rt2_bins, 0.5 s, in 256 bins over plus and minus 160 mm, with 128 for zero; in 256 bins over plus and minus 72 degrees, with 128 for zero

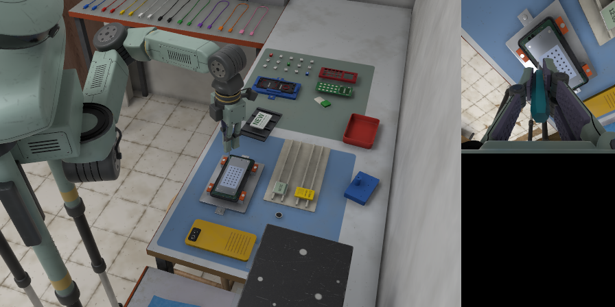R 559 103 121, 0 0 -100, 40 -92 1, 12. Base. Camera 402 -781 926, 13 72 -69, 98 -19 -1

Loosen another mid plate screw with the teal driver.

0 119 112 126 129 128 30 254 128 128 128
